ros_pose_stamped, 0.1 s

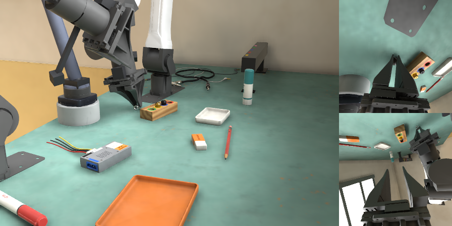R 150 -21 159, 26 82 -52, -95 32 4, 36. L 77 144 15, 18 3 -98, 95 26 19, 11. Camera 612 -673 313, -45 84 -32, 88 47 0
right_pose: {position: {x: 0.1497, y: -0.0208, z: 0.1589}, orientation: {x: -0.500, y: 0.712, z: 0.300, w: 0.390}}
right_gripper: {position: 0.0358}
left_pose: {position: {x: 0.0765, y: 0.1444, z: 0.0146}, orientation: {x: 0.606, y: 0.790, z: 0.070, w: 0.063}}
left_gripper: {position: 0.0106}

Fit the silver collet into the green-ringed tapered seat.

right_pose: {position: {x: 0.1497, y: -0.0207, z: 0.1590}, orientation: {x: -0.500, y: 0.712, z: 0.300, w: 0.390}}
left_pose: {position: {x: 0.0765, y: 0.1420, z: 0.0356}, orientation: {x: 0.608, y: 0.789, z: 0.063, w: 0.068}}
left_gripper: {position: 0.0006}
